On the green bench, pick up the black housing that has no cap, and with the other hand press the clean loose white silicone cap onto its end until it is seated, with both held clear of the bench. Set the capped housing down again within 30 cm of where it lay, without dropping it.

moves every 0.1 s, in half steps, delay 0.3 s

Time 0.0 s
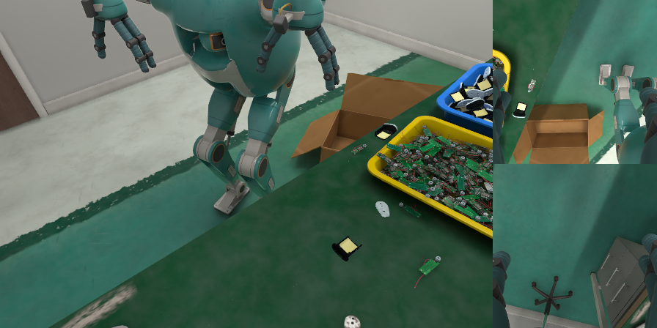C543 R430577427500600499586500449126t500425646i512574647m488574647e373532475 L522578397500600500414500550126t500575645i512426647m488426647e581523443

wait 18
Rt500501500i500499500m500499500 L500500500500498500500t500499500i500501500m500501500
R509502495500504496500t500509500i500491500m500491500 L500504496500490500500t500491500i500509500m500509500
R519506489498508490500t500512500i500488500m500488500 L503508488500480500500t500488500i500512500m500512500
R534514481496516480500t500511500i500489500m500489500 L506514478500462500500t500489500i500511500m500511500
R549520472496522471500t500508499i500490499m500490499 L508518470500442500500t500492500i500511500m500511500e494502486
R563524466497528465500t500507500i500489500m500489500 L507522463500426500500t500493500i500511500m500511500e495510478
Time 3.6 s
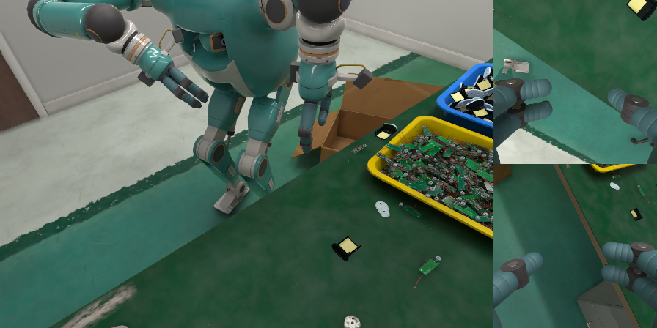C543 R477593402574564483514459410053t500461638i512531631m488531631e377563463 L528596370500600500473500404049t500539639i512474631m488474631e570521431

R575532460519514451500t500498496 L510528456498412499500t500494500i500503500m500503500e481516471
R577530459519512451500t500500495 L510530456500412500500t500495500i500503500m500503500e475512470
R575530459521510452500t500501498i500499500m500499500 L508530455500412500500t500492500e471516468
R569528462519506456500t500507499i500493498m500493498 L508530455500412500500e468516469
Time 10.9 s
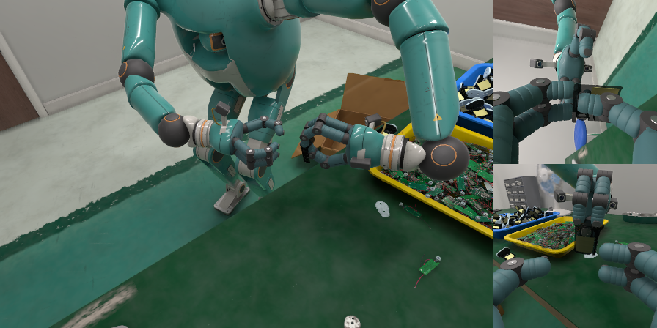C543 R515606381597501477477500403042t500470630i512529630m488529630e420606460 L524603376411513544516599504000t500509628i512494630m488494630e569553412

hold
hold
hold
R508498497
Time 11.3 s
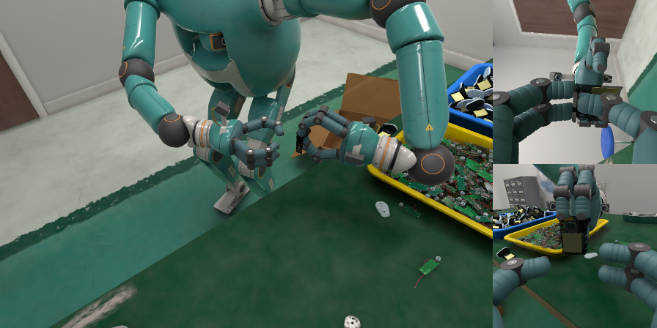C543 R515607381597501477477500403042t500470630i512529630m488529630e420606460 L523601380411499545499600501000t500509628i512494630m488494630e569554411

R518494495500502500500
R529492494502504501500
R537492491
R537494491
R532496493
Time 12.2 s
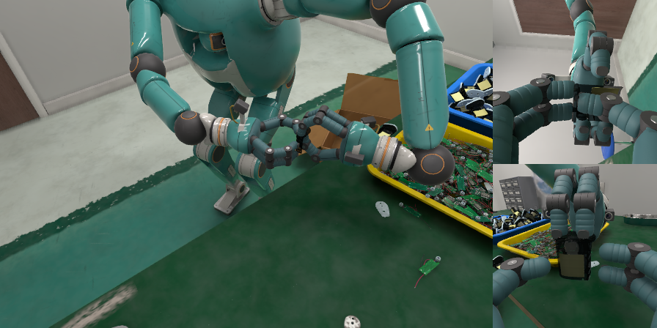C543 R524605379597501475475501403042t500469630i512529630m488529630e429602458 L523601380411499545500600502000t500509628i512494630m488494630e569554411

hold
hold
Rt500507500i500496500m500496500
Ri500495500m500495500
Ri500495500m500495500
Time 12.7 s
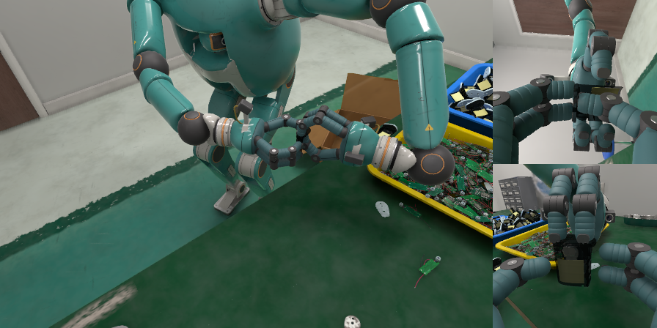C543 R526605379597501475475501403042t500469630i512529630m488529630e432601458 L523601380411499545500600502000t500509628i512494630m488494630e569554411

Ri500495500m500495500
Rt500497499i500495500m500495500
Ri500495500m500495500
Ri500500501m500495500
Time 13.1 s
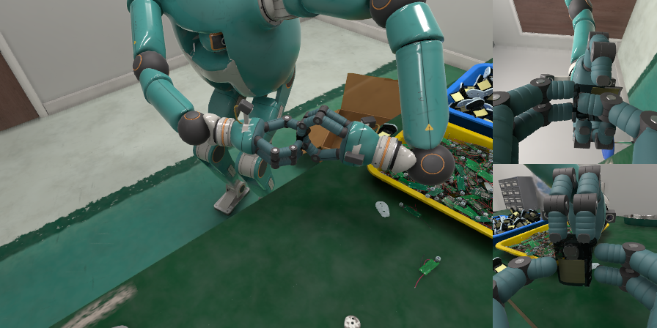C543 R526605379597501475475501403032t500476630i512524630m488524630e432601458 L523601380411499545500600502000t500509628i512494630m488494630e569554411

Ri500501500m500495500
Rt500502500i500499500m500499500
Rt500509497i500493497m500495497
Rt500515494i500488495m500490495
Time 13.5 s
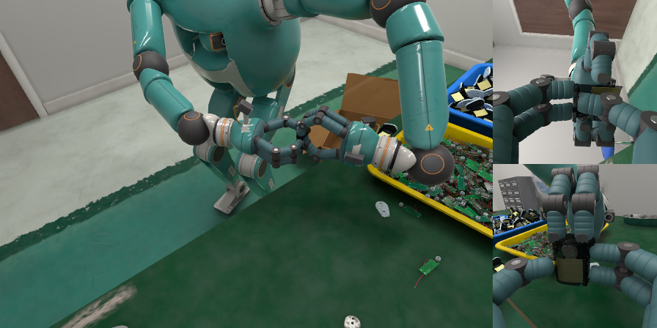C543 R526605379597501475475501403031t500473629i512521631m488519631e432601458 L523601380411499545500600502000t500509628i512494630m488494630e569554411

Rt500518491i500485492m500486492
Rt500514494i500488495m500488494
Rt500511496m500489495
Rt500508498i500490497m500491496
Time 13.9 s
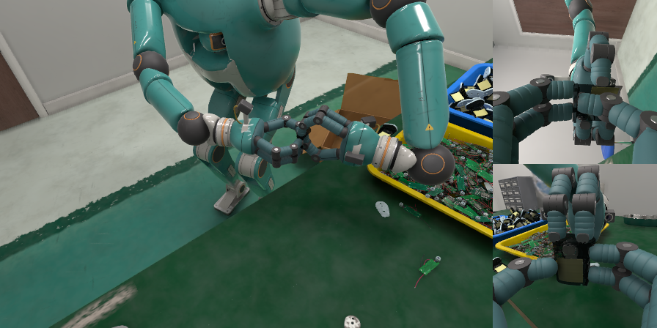C543 R526605379597501475475501403025t500477628i512520630m488518630e432601458 L523601380411499545500600502000t500509628i512494630m488494630e569554411

Rt500506498i500493498m500493497
Rt500504499i500495499m500495498
Rt500502500i500497499m500497498 Lt500496498i500504498
Lt500499499i500502499m500502499
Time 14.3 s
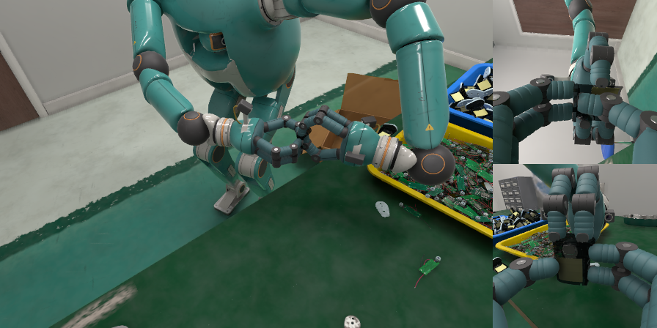C543 R526605379597501475475501403024t500477629i512520630m488518631e432601458 L523601380411499545500600502000t500509628i512494630m488494630e569554411

Lt500501500i500499500m500499500
Lt500502500i500498500m500498500
Lt500503500i500496500m500496500
Lt500505500i500495500m500495500
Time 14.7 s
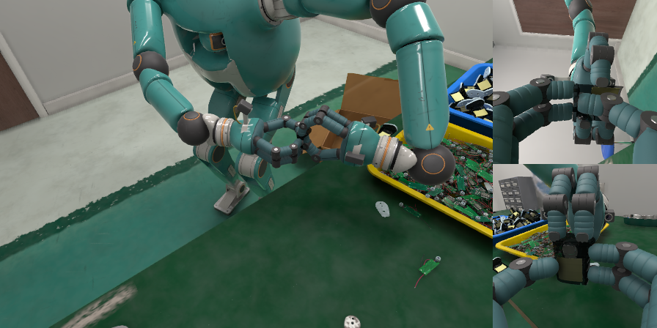C543 R526605379597501475475501403025t500477629i512520631m488519631e432601458 L523601380411499545500600502000t500509628i512494630m488494630e569554411

Lt500514502i500487501m500487501
Lt500519504i500487501m500487501
Lt500519504i500489501m500489500
Lt500516503
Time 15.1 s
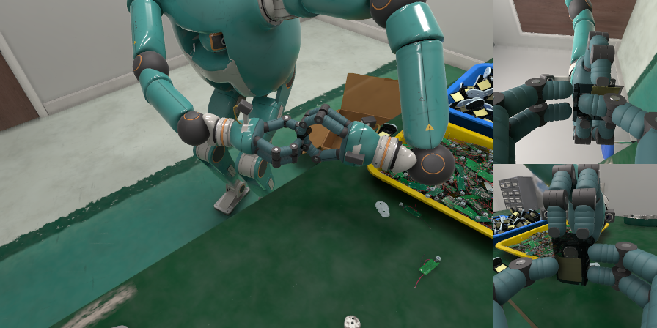C543 R526605379597501475475501403025t500477629i512519630m488518631e432601458 L523601380411499545500600502006t500512627i512489630m488489630e569554411

L497502501500500500500
Lm500499500
Lt500504502
Lt500501501
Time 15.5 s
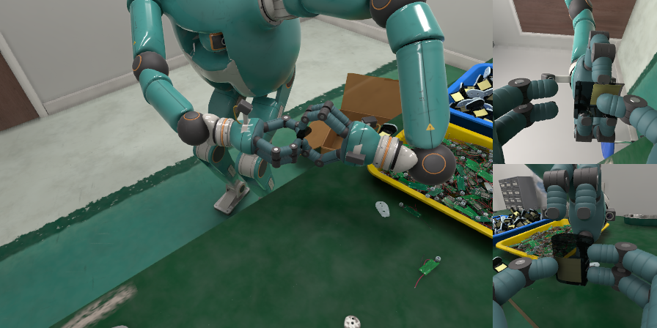C543 R525605379597501475475501403025t500476629i512519630m488518630e431601458 L524601380410499545500600501036t500530629i512477631m488477630e569554411

Lt500499501
Lt500497501
Lt500496502
Lt500495502
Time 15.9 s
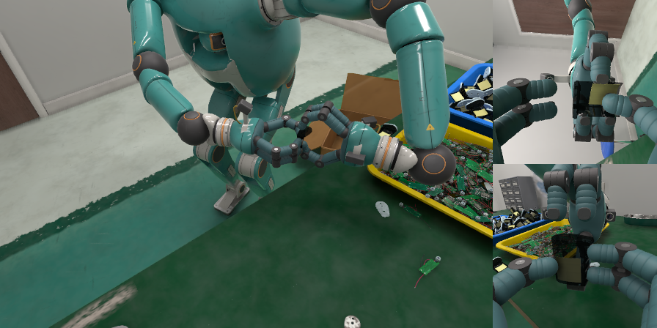C543 R526605379597501475475501403025t500476629i512519630m488518630e431601458 L524601380410500545500600501039t500533629i512477631m488477630e569554411

Lt500495501
Lt500496501
L497498501t500497501
L504498497500494500500
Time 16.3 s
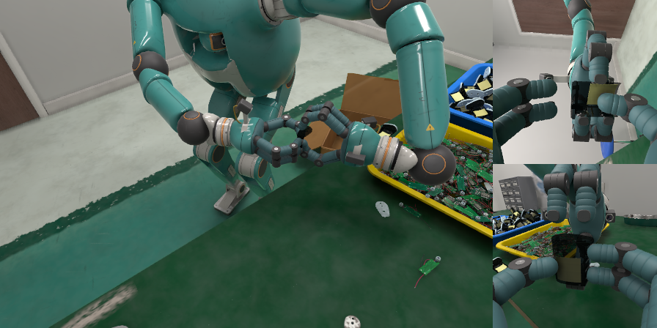C543 R526605379597501475475501403025t500476629i512519630m488518630e431601458 L524601380410500544500600501035t500528630i512477631m488477630e569554411

L512500493500488500500
L524502487500480500500
L536504480500474496500t500500499e527492522
L540508477498476481500
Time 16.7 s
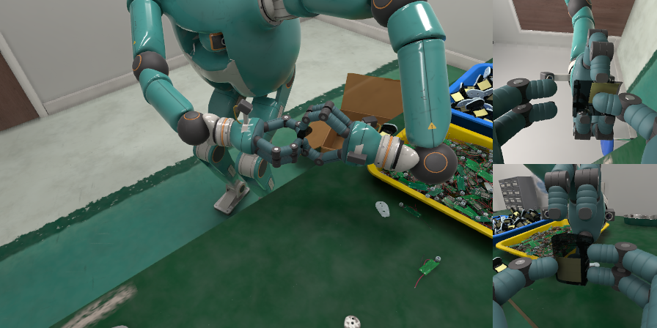C543 R526605379597501475475501403025t500476629i512519630m488518630e432601458 L524601379409500542500600501031t500525631i512477631m488477630e569554412

L539510479497484470500
Rt500504498i500498500m500498500 L540514482498494459500
L538520481497498452500
L538522481497496447500
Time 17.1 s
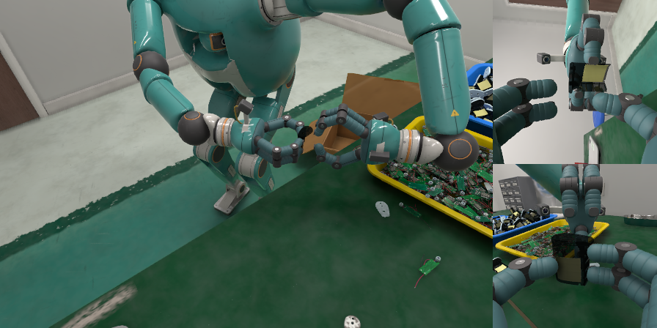C543 R526605379597501475475501403025t500476630i512519630m488518630e432601458 L532602375404509527509600501031t500525630i512477631m488477630e576552416

L538520481497496447500
L539522479495496446500
L538522481495494446500
L538522481494492448500
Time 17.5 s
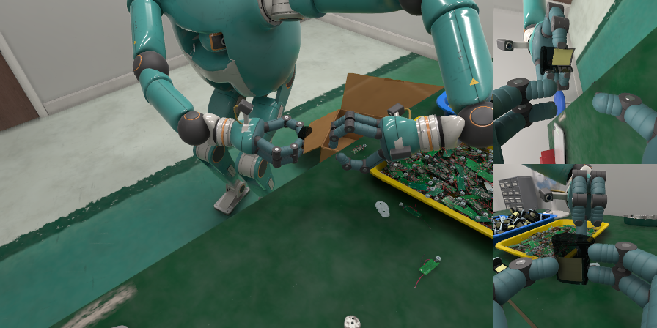C543 R526605379597501475475501403025t500477629i512519631m488519631e432601458 L540607370412542523543590500031t500525630i512477631m488477630e586553425

L538524481494492448500
L536524482494492448500
L536524482494492448500
L538524481491492449500
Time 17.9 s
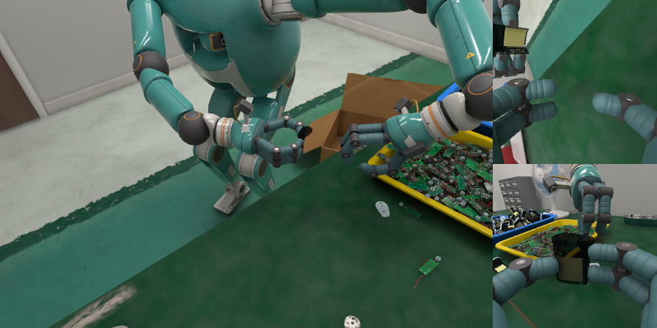C543 R526605379597501475475501403025t500477629i512519631m488519631e432601458 L549612366434573517574567500031t500525630i512477631m488477630e589554429

L538524481491492449500
L536524482489490448500
L533526483489490453500
L527532484490492462500
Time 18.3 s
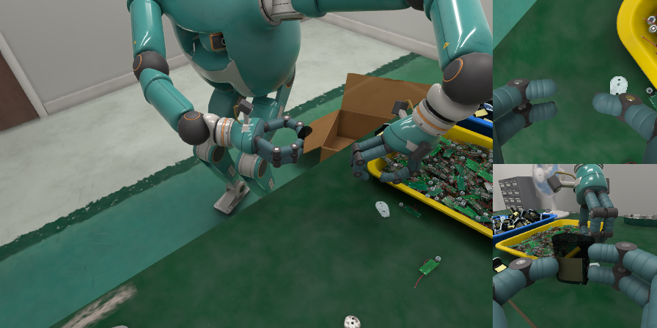C543 R526605379597501475475501403025t500477629i512519631m488519631e432601458 L558618362465593509594535503031t500525630i512477631m488477630e589553429

L520536490493494472500
Rt500503499m500496498 L512532494496496485500
L505524498
L500514500
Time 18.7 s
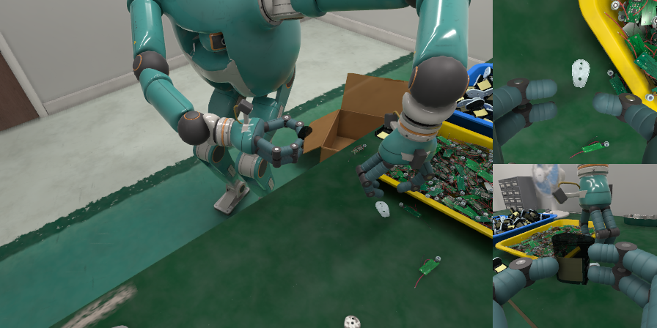C543 R526605379597501475475501403025t500477629i512519631m488519631e432601458 L565624358495600501600505508031t500525630i512477631m488477630e588552428

hold
hold
hold
L499502502500508500500
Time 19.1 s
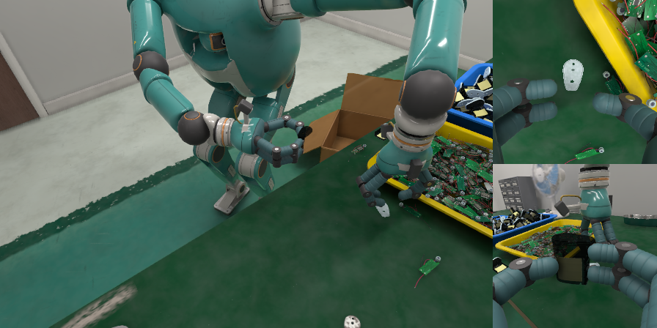C543 R526605379597501475475501403025t500477629i512519631m488518631e432601458 L566628357500600500600500509031t500525630i512477631m488477630e587551427

L498506504500516500500
L496510505500524500500
L496514505500532500500
L496522505500530500500
L496526503500522500500
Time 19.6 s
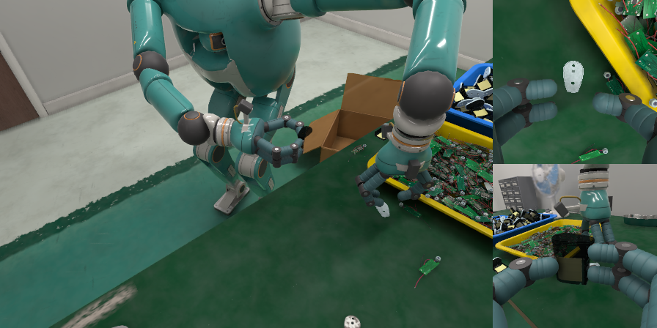C543 R526605379597501475475501403025t500477629i512519631m488518631e432601458 L566629358500600500600500505031t500525630i512477631m488477630e587551427

L497530501500512500500
L499532502
L500524500
L500514500
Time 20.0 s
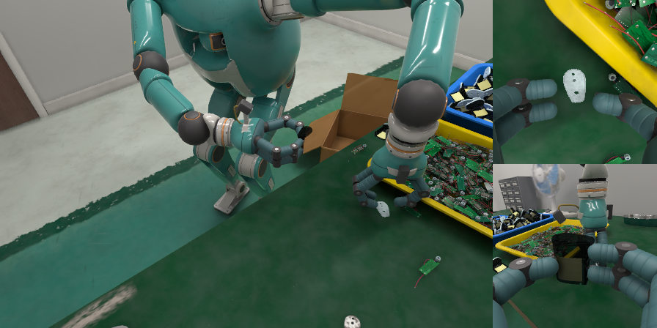C543 R526605379597501475475501403025t500477629i512519631m488518631e432601458 L565633359500600500599500483031t500525630i512477631m488477630e586551426

hold
hold
Lt500496501i500504501m500504501
Lt500495501
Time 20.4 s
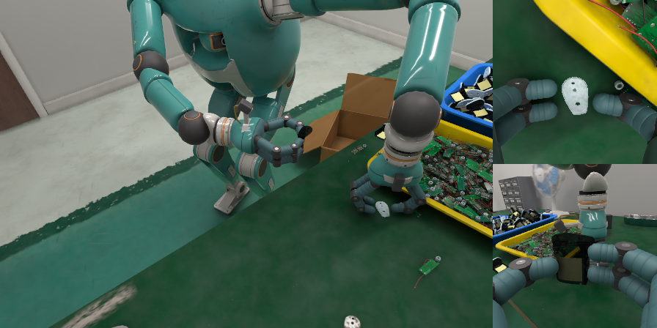C543 R526605379597501475475501403025t500477629i512519631m488518631e432601458 L565638359500600500598500481031t500525629i512477630m488477630e585551425

Li500505500m500505500
Li500505500m500505500
Lt500497500i500505500m500505500
Li500505500m500505500
L500508500t500497500i500505500m500505500
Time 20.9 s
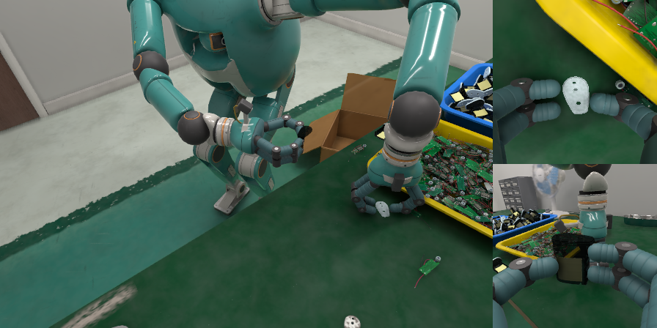C543 R526605379597501475475501403025t500477629i512519631m488518631e432601458 L565638359500600500598500481024t500522629i512480630m488480630e585551425

Lt500496500i500505500m500505500
Lt500501500i500499500m500505500
Li500499500m500505500
Lm500505500
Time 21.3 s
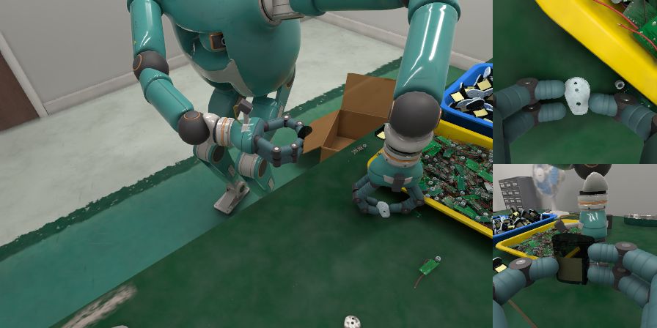C543 R526605379597501475475501403025t500477629i512519631m488518631e432601458 L565638359500600500598500481019t500520629i512484630m488485630e585551425

Lt500501501
Lt500499501m500499501
Lt500497500i500500501m500499500
Li500501500
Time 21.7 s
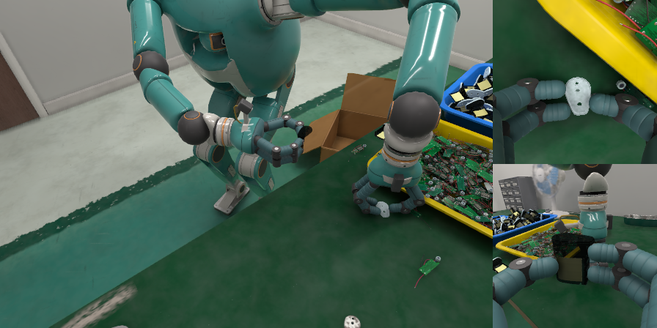C543 R526605379597501475475501403025t500477629i512519631m488518631e432601458 L565638359500600500598500481018t500521628i512484630m488489630e585551425

Lm500501500
hold
hold
L502504501
L502500501
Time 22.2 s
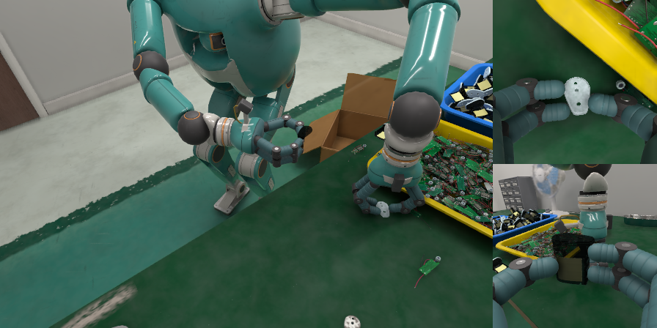C543 R526605379597501475475501403025t500477629i512519631m488518631e432601458 L565638359500600500598500481017t500520628i512483630m488488630e585551425

L502488501
L502472501
L497452501500502500500m500502499
L492440503500504500500
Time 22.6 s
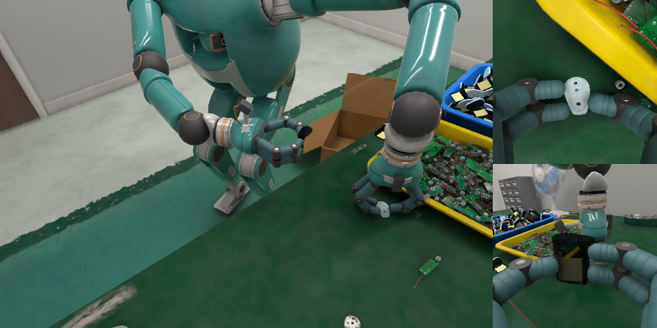C543 R526605379597501475475501403025t500477629i512519631m488518631e432601458 L565638359500600500598500481017t500520629i512484630m488488630e585551425

L479430507500508500500t500498500i500501500
R500500500 L467424513500514500500
L454420518500522500500
L446420520503526499500
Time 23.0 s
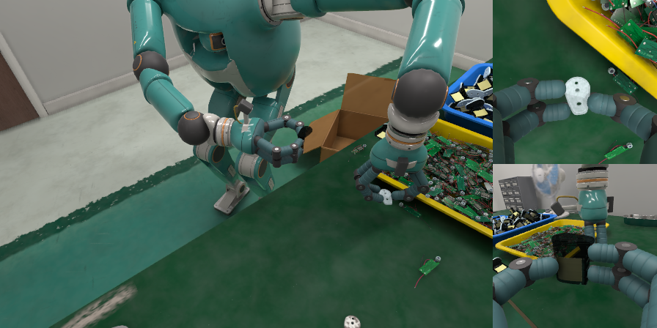C543 R526605379597501475475501403025t500477629i512519631m488518631e432601458 L564629359500600500598500480016t500520629i512484630m488489630e588552428

L440422522503526499500
L438426523502526501500
L433434523502528501500
L430446526502530501500
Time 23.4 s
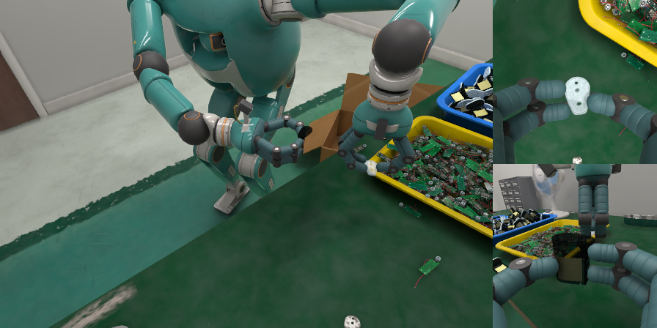C543 R526605379597501475475501403025t500477629i512519631m488518631e432601458 L553610363500600501593501463015t500519630i512484630m488489630e589552429

L424460528502530501500
L421470531501530503500
L424478528501528503500
L436486522502524501500
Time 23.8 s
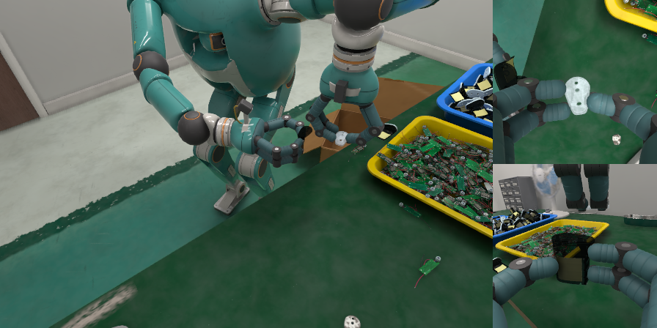C543 R526605379597501475475501403025t500477629i512519631m488518631e432601458 L538596368499600502583502445015t500519630i512484630m488489630e585550426

L453490515502516501500
L471494510501510503500
L486498506
hold
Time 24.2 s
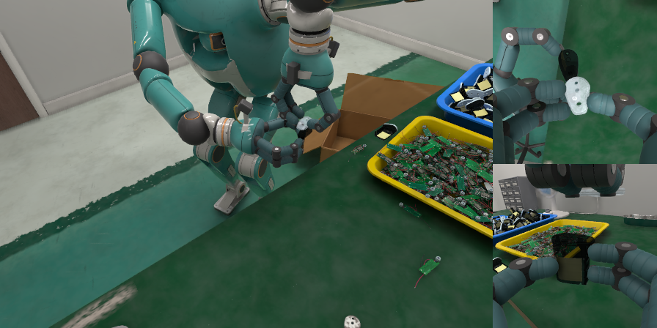C543 R526605379597501475475501403025t500477629i512519631m488518631e432601458 L523592374499600502571502429015t500519630i512484630m488489630e580546421

Rt500503498i500498500m500496497 L501500498500500500500
hold
L502502501
L506508505
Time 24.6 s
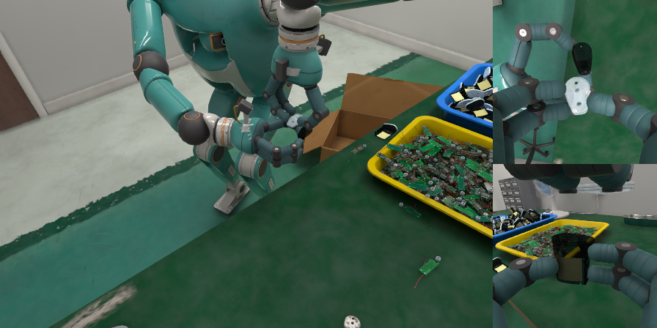C543 R526605379597501475475501403025t500477629i512519631m488518631e432601458 L520591375498600503569503427015t500519630i512484630m488489630e578545420

L512514508500498500500
L519524511500496500500
L522532515501496498500
L518530513501496498500
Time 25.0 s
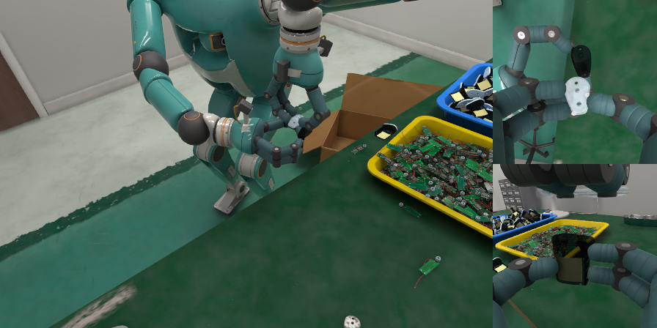C543 R526605379597501475475501403025t500476629i512519631m488518631e432601458 L521592375498600503569503427015t500519630i512484630m488489630e579545421

L511524510
L505518504
L502512501
hold
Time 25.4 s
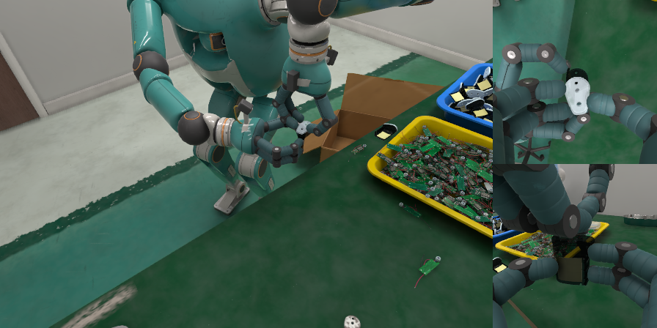C543 R526605379597501475475501403025t500476629i512519631m488518631e432601458 L525598378499600503571503430015t500519630i512484630m488489630e583548423

hold
hold
Lm500501500
Lt500501500i500501500m500501500
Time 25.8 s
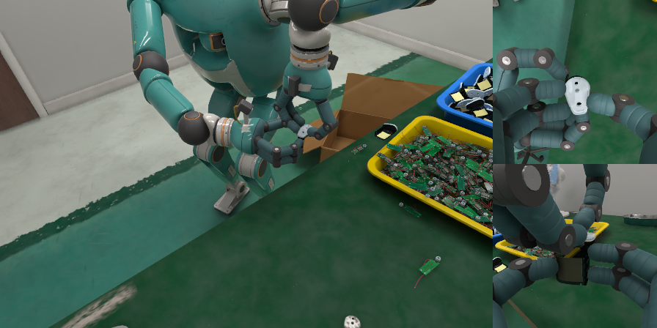C543 R526605379597501475475501403025t500477629i512519631m488518631e432601458 L525600378499600503571503429015t500519629i512484630m488489630e583549424

Lt500502500i500498500m500498500
Lt500503500i500497500m500497500
Lt500504500i500495500m500495500
Lt500504500m500495500
Lt500501500m500493500
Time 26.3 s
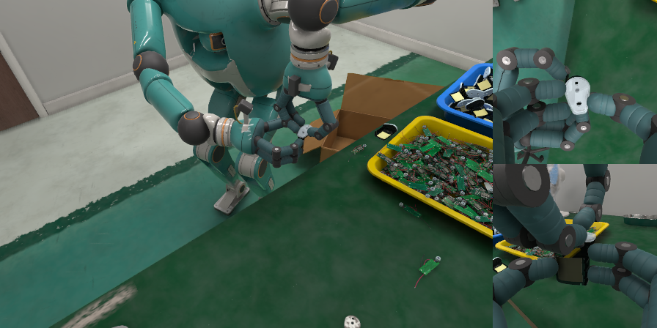C543 R526605379597501475475501403025t500477629i512519631m488518631e432601458 L525600378499600503571503429016t500520629i512484630m488489630e583549424

hold
Lm500496500
Lt500499500
L500498500
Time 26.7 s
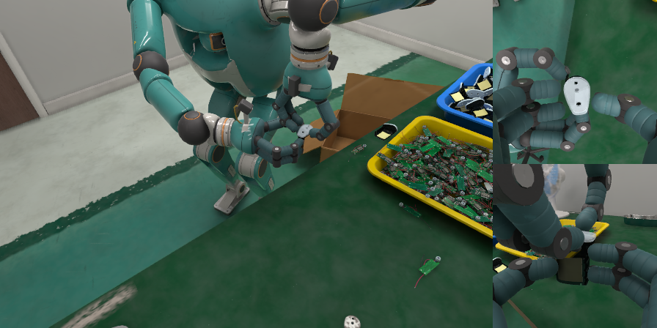C543 R526605379597501475475501403025t500477629i512519631m488518631e432601458 L525600378499600503571503429025t500524629i512480630m488483630e583549424

L500492500
L496490500
L489492504
L486494506
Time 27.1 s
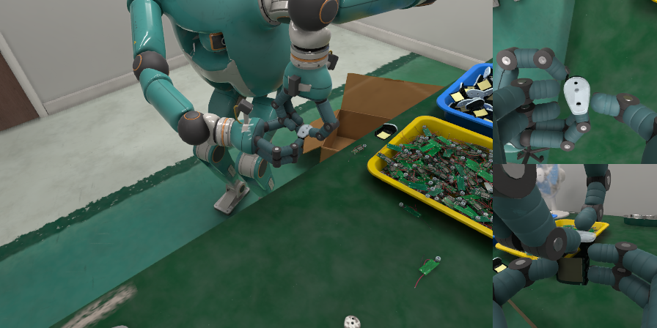C543 R526605379597501475475501403025t500477629i512519631m488518631e432601458 L525600378499600503571503429026t500523629i512479631m488479630e583549424

L483498507
L486500506
L492502503
L497500501
